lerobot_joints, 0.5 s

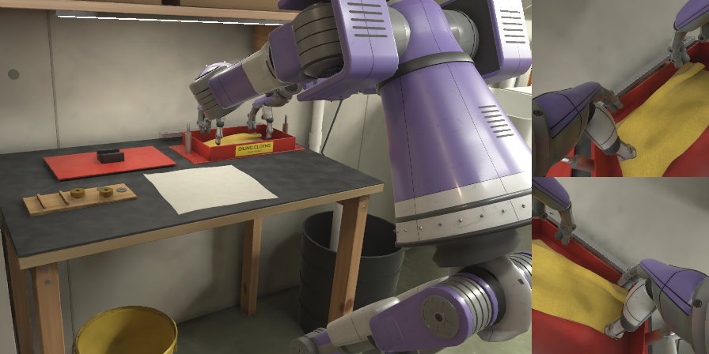R joints 96 24 -73 63 38 -51 45, 719 -121 42, 11 1 -99, 99 6 11, 75, tips 15 2 124, 23 92 125, 6 92 125, -10 40 66. L joints 94 12 -65 56 28 -55 46, 723 50 41, 11 0 -99, -99 5 -11, 74, tips 15 -2 124, 24 -92 125, 7 -92 125, -10 -40 66. Torso joints 359. Base. Camera -546 722 433, 77 -54 -34, -55 -83 7
{"right_j1.pos": 96.3, "right_j2.pos": 23.9, "right_j3.pos": -73.0, "right_j4.pos": 63.3, "right_j5.pos": 37.7, "right_j6.pos": -50.9, "right_j7.pos": 45.4, "right_grip.pos": 78, "right_thumb_x.pos": 14.8, "right_thumb_y.pos": 2.1, "right_thumb_z.pos": 124.4, "right_index_x.pos": 23.4, "right_index_y.pos": 91.8, "right_index_z.pos": 125.2, "right_middle_x.pos": 5.9, "right_middle_y.pos": 92.1, "right_middle_z.pos": 125.5, "right_ring_x.pos": -10.2, "right_ring_y.pos": 40.2, "right_ring_z.pos": 66.3, "left_j1.pos": 93.7, "left_j2.pos": 12.0, "left_j3.pos": -65.4, "left_j4.pos": 56.4, "left_j5.pos": 28.4, "left_j6.pos": -55.5, "left_j7.pos": 45.6, "left_grip.pos": 77, "left_thumb_x.pos": 15.0, "left_thumb_y.pos": -2.2, "left_thumb_z.pos": 124.1, "left_index_x.pos": 23.7, "left_index_y.pos": -91.5, "left_index_z.pos": 125.2, "left_middle_x.pos": 6.5, "left_middle_y.pos": -91.7, "left_middle_z.pos": 125.5, "left_ring_x.pos": -9.9, "left_ring_y.pos": -39.8, "left_ring_z.pos": 66.1, "t1.pos": 359.1, "forward.pos": 0.0, "left.pos": 0.0, "turn_left.pos": 0.0}

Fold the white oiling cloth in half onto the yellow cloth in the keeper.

{"right_j1.pos": 97.5, "right_j2.pos": 26.9, "right_j3.pos": -72.6, "right_j4.pos": 70.3, "right_j5.pos": 36.4, "right_j6.pos": -54.4, "right_j7.pos": 47.8, "right_grip.pos": 78, "right_thumb_x.pos": 15.1, "right_thumb_y.pos": 2.4, "right_thumb_z.pos": 124.3, "right_index_x.pos": 23.4, "right_index_y.pos": 91.6, "right_index_z.pos": 125.2, "right_middle_x.pos": 5.9, "right_middle_y.pos": 92.3, "right_middle_z.pos": 125.5, "right_ring_x.pos": -10.2, "right_ring_y.pos": 39.5, "right_ring_z.pos": 65.8, "left_j1.pos": 93.9, "left_j2.pos": 15.1, "left_j3.pos": -64.5, "left_j4.pos": 64.4, "left_j5.pos": 27.0, "left_j6.pos": -59.7, "left_j7.pos": 47.8, "left_grip.pos": 78, "left_thumb_x.pos": 14.9, "left_thumb_y.pos": -2.4, "left_thumb_z.pos": 124.4, "left_index_x.pos": 23.7, "left_index_y.pos": -92.2, "left_index_z.pos": 125.7, "left_middle_x.pos": 6.5, "left_middle_y.pos": -92.1, "left_middle_z.pos": 125.4, "left_ring_x.pos": -9.9, "left_ring_y.pos": -39.7, "left_ring_z.pos": 66.1, "t1.pos": 359.5, "forward.pos": 0.0, "left.pos": 0.0, "turn_left.pos": 0.0}
